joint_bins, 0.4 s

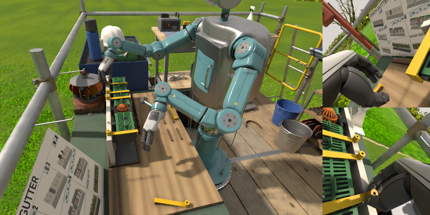R joints 63 11 -22 60 43 -78 -26, 656 -152 944, -1 0 -100, 75 67 0, 11, tips 15 32 125, 24 57 126, 6 60 125. L joints 37 35 -36 106 -8 -111 83, 515 362 906, 12 23 -97, -47 -85 -26, 33, tips 15 -23 125, 24 -71 126, 6 -71 125. Torso joints 313. Base. Camera 623 889 1456, -23 -79 -57, -97 26 4

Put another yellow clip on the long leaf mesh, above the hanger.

129 128 128 129 128 127 129 64 128 122 128 128 136 128 128 135 128 128 128 128 128 128 128 128 87 128 128 128 128 128 128 128 128 128 128 128 128 128
